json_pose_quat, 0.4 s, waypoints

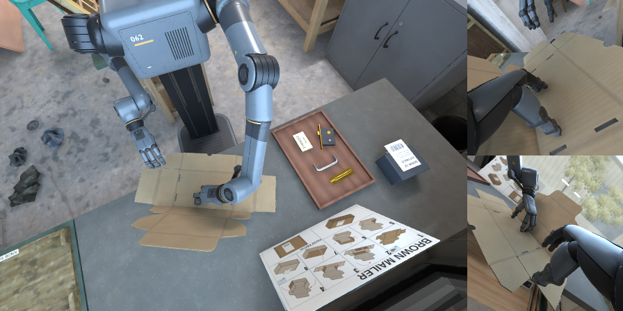R 342 -175 889, 39 7 -92, 91 16 39, 62, tips 17 8 124, 27 86 125, 6 86 125, -16 86 121. L 548 -13 817, 0 -2 -100, 38 93 -2, 88, tips 17 6 124, 28 -96 126, 6 -100 124, -17 -100 121. Base. Camera 770 68 1690, -38 5 -92, 30 95 -7
{"right": {"position": [0.342, -0.175, 0.889], "rotation": [0.128, 0.631, 0.750, 0.155], "gripper": 0.062, "thumb": [0.017, 0.008, 0.124], "index": [0.027, 0.086, 0.125], "middle": [0.006, 0.086, 0.125], "ring": [-0.016, 0.086, 0.121]}, "left": {"position": [0.548, -0.013, 0.817], "rotation": [0.003, 0.193, 0.981, -0.010], "gripper": 0.088, "thumb": [0.017, 0.006, 0.124], "index": [0.028, -0.096, 0.126], "middle": [0.006, -0.100, 0.124], "ring": [-0.017, -0.100, 0.121]}, "base": [0.000, 0.000, 0.000]}

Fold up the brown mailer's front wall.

{"right": {"position": [0.344, -0.085, 0.876], "rotation": [0.128, 0.639, 0.742, 0.155], "middle": [0.006, 0.086, 0.124]}, "left": {"position": [0.549, -0.011, 0.808], "rotation": [0.001, 0.192, 0.981, -0.007], "gripper": 0.096, "thumb": [0.017, 0.011, 0.122], "index": [0.029, -0.101, 0.124], "middle": [0.006, -0.100, 0.125], "ring": [-0.018, -0.100, 0.121]}}
